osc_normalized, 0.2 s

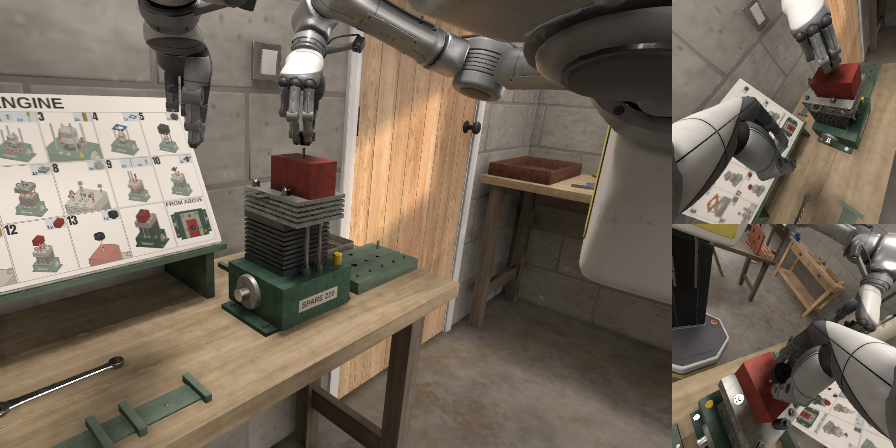R 613 -26 342, 0 0 -100, -54 84 0, 28, tips 15 27 134, 26 71 135, 6 72 135, -11 47 60. L 595 195 351, 0 -1 -100, -82 58 0, 11, tips 15 -31 134, 17 -70 136, 7 -47 80, -11 -44 71. Base. Camera 42 512 422, 64 -71 -29, -73 -68 6

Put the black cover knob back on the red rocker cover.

[0.001, 0.006, -0.027, 0.000, 0.000, 0.000, 0.75, 0.000, 0.000, 0.000, 0.000, 0.000, 0.000, 0.000, 0.000, 0.000, 0.000, 0.000, 0.000, 0.000, 0.000, 0.000, 0.000, 0.000, 0.000, 0.77, 0.000, 0.000, 0.000, 0.000, 0.000, 0.000, 0.000, 0.000, 0.000, 0.000, 0.000, 0.000, 0.000, 0.000, 0.000]
